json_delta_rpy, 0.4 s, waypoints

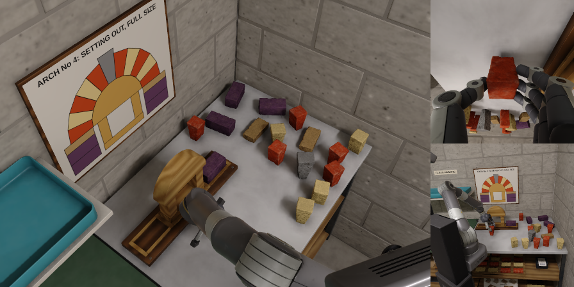R 522 187 101, 19 -33 -93, 87 49 0, 46, tips 0 -35 175, 30 34 178, 0 34 178, -30 34 178. Base. Camera -118 476 1376, 59 -25 -77, -40 -92 -1

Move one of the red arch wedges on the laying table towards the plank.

{"arm": {"position": {"x": 0.2, "y": 0.5, "z": -10.4}, "rotation": {"roll": 0.1, "pitch": 0.5, "yaw": 1.0}, "grip": 0.21, "thumb": {"thumb_x": 0.0, "thumb_y": 20.6, "thumb_z": -6.1}, "index": {"index_x": 0.0, "index_y": -11.7, "index_z": -2.5}, "middle": {"middle_x": 0.0, "middle_y": -11.7, "middle_z": -3.1}, "ring": {"ring_x": 0.0, "ring_y": -11.6, "ring_z": -3.1}}, "base": {"forward": 0.0, "left": 0.0, "turn_left": 0.1}}
